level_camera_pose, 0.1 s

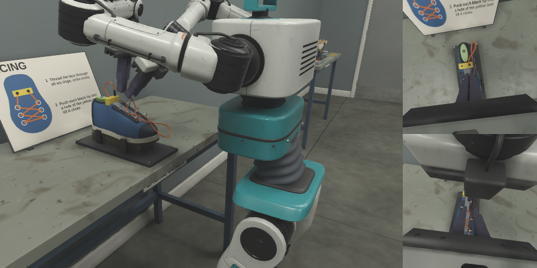R -224 247 983, -59 72 36, 53 1 85, 20. L -263 238 1008, -21 97 13, 52 0 85, 2. Base. Camera 1301, 0 37 93, 100 -1 0
R444562496441572536553501585020 L434560502479597513552500585002 B500500500

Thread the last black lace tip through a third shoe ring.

R443563497441572537553500585013 L434560502479597513552500585000
